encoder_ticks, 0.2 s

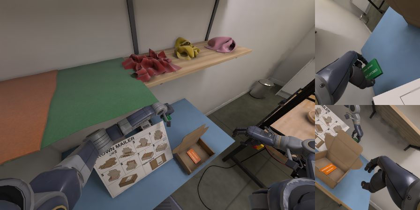R joints 103 51 -72 78 106 -81 -78, 391 -451 1048, 28 26 -93, 69 62 38, 36, tips 14 21 124, 23 72 125, 7 72 125, -10 40 66, -21 39 59. L joints 5 54 -67 66 33 -54 -9, 600 -63 995, 30 19 -94, -52 85 0, 34, tips 15 -13 124, 16 -78 126, 6 -45 62, -10 -42 56, -22 -41 51. Torso joints 728. Base. Head 0 45. Camera 115 -2 1592, 70 0 -71, 0 -100 0
3223,2633,1224,2930,3255,1123,1160,36,14,21,124,23,72,125,7,72,125,-10,40,66,-21,39,59,2106,2665,1288,2796,2427,1436,1944,34,15,-13,124,16,-78,126,6,-45,62,-10,-42,56,-22,-41,51,728,0,0,2048,2047,2561

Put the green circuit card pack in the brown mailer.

3224,2633,1224,2932,3255,1123,1161,36,15,21,124,23,72,125,7,72,125,-10,40,65,-21,39,59,2033,2668,1265,2833,2266,1392,2064,19,16,-28,122,17,-62,123,6,-45,63,-11,-42,56,-21,-42,52,729,0,0,2048,2046,2560
